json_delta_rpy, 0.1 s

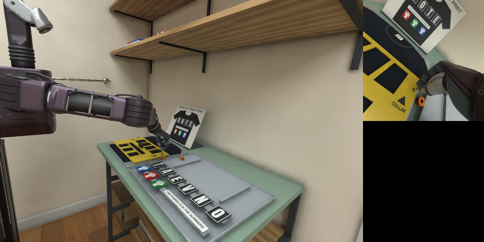R 566 -45 856, 0 0 -100, 100 7 0, 0, tips 12 35 104, 20 42 105, 5 42 105, -8 34 51, -18 34 46. Camera 180 -808 1186, 53 82 -21, 84 -53 6

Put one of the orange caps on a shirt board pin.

{"arm": {"position": {"x": 0.3, "y": -0.4, "z": 4.7}}}
